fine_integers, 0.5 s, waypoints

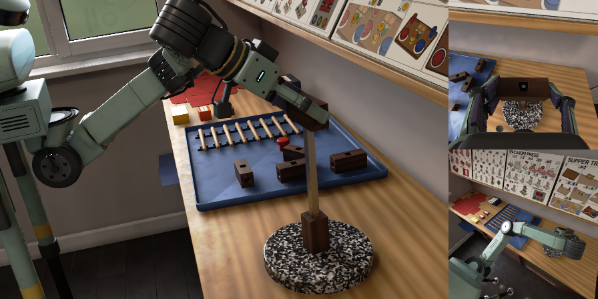R 673 -422 299, 75 6 -66, 8 -100 1, 83. Base. Camera 384 -1121 564, 19 90 -39, 96 -26 -13
67336,-42169,29874,-28386,-1199,-12755,8334,0,0,0

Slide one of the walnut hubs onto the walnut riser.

67286,-42165,27769,-27942,-2614,-12446,7074,-4,11,-1
